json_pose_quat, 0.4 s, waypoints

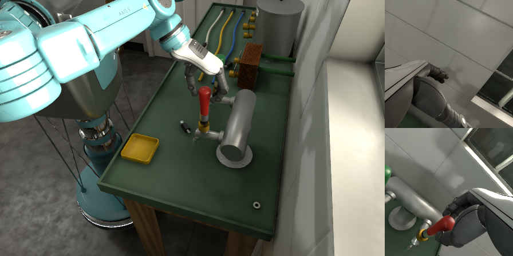R 457 -263 299, -1 0 -100, 95 -31 -1, 33, tips 15 23 125, 24 71 126, 7 71 125. L 486 -4 551, 36 -86 -35, -92 -38 -1, 96, tips 15 12 123, 21 -106 124, 4 -106 125. Base. Camera 453 -746 704, -4 68 -74, 100 4 -2
{"right": {"position": [0.457, -0.263, 0.299], "rotation": [0.001, -0.810, -0.586, 0.003], "gripper": 0.033, "thumb": [0.015, 0.023, 0.125], "index": [0.024, 0.071, 0.126], "middle": [0.007, 0.071, 0.125]}, "left": {"position": [0.486, -0.004, 0.551], "rotation": [0.312, 0.681, -0.460, 0.476], "gripper": 0.096, "thumb": [0.015, 0.012, 0.123], "index": [0.021, -0.106, 0.124], "middle": [0.004, -0.106, 0.125]}, "base": [0.000, 0.000, 0.000]}

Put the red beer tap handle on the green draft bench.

{"right": {"position": [0.457, -0.262, 0.299], "rotation": [0.001, -0.990, -0.142, 0.002], "thumb": [0.015, 0.022, 0.125]}, "left": {"position": [0.486, -0.003, 0.551]}}
